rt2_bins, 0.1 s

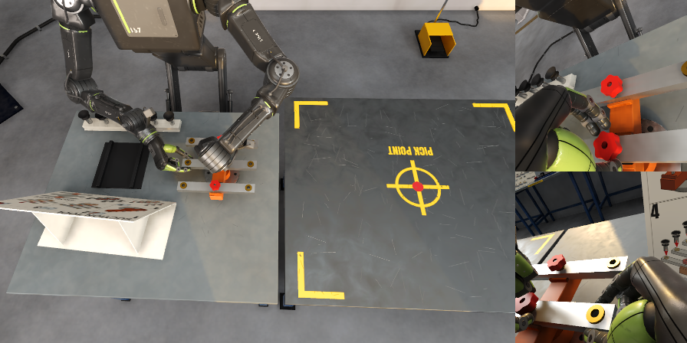R 431 107 81, 2 84 -54, 100 -2 -1, 14, tips 15 25 124, 15 63 125, 6 45 62, -10 43 56, -22 42 51. L 427 209 108, 1 -1 -100, 91 42 0, 35, tips 17 -21 124, 24 -71 125, 6 -72 125, -10 -43 56, -22 -41 51. Base. Camera 897 385 965, -45 -4 -89, -5 100 -3

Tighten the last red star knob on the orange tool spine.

0 128 128 128 128 128 128 254 128 128 128 128 128 128 128 128 128 128 128 128 128 128 128 128 128 128 128 127 168 120 128 128 128 128 128 128 128 128 128 128 129 131 127 127 129 128 128 128
